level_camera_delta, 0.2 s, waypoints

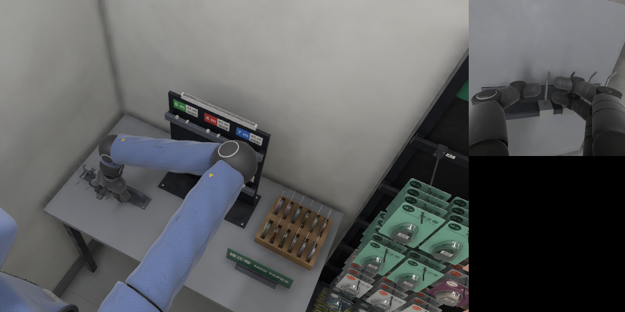R -348 1486 823, -17 98 13, -88 -21 42, 19, tips 0 -22 159, 15 20 160, -15 20 160. Base. Camera 1533, 6 82 56, 100 -8 0

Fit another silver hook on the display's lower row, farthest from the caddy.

R499504499500500500499t500500500i500501500m500501500 B500500500
